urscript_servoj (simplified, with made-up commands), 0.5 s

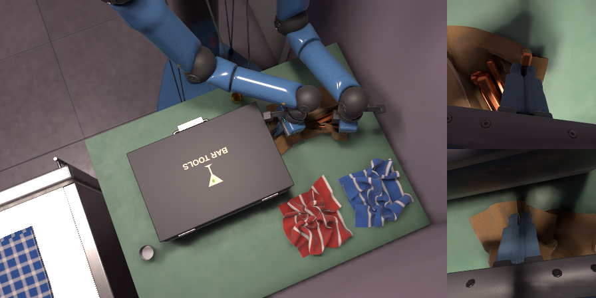R joints -50 21 74 -14 -106 -43, 406 92 26, 6 -29 -96, -100 -2 -6, 2. L joints 7 4 103 -6 -100 -127, 476 288 51, 11 12 -99, 88 -47 4, 5. Torso joints 687. Base. Camera 674 -210 1339, -21 8 -97, 37 93 0
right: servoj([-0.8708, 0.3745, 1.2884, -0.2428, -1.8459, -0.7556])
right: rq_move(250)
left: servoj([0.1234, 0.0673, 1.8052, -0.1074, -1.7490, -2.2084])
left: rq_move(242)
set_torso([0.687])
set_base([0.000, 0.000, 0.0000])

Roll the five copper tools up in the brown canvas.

right: servoj([-0.8693, 0.3746, 1.2737, -0.2411, -1.8352, -0.7550])
right: rq_move(255)
left: servoj([0.1404, 0.0878, 1.7924, -0.1230, -1.7472, -2.2251])
left: rq_move(254)
set_base([0.000, 0.000, -0.0003])
